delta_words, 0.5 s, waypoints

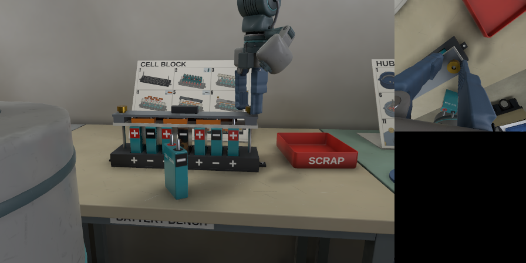R 142 127 726, 0 100 0, 55 0 -84, 37. Base. Camera 1079, 0 25 97, 100 1 0

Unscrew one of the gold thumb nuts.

R left 12 up 2 near 4 cw 50 B501499500
